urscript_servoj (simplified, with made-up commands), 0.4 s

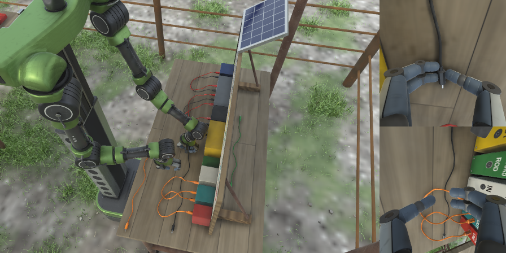R joints -18 -10 102 6 -110 9, 392 -107 945, 34 11 -93, 92 15 36, 24, tips 0 -21 130, 12 20 130, -12 20 130. L joints -19 16 51 13 -103 19, 440 74 838, 4 0 -100, -100 -2 -4, 9, tips 0 12 126, 12 -14 130, -12 -14 130. Torso joints 838. Base. Camera 591 -689 2248, -10 55 -83, 98 19 0
right: servoj([-0.3214, -0.1779, 1.7838, 0.1025, -1.9245, 0.1534])
right: rq_move(206)
right: set_thumb([0.000, -0.021, 0.130])
right: set_index([0.012, 0.020, 0.130])
right: set_middle([-0.012, 0.020, 0.130])
left: servoj([-0.3312, 0.2864, 0.8881, 0.2219, -1.7897, 0.3322])
left: rq_move(236)
left: set_thumb([0.000, 0.012, 0.126])
left: set_index([0.012, -0.014, 0.130])
left: set_middle([-0.012, -0.014, 0.130])
set_torso([0.838])
set_base([0.000, 0.000, 0.0000])

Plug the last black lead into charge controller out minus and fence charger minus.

right: rq_move(205)
right: set_thumb([0.000, -0.022, 0.129])
right: set_middle([-0.012, 0.021, 0.130])
left: servoj([-0.3303, 0.2855, 0.8802, 0.2213, -1.7826, 0.3301])
left: rq_move(255)
left: set_thumb([0.000, 0.005, 0.122])
left: set_index([0.012, -0.006, 0.126])
left: set_middle([-0.012, -0.005, 0.126])
set_base([0.000, 0.000, -0.0001])
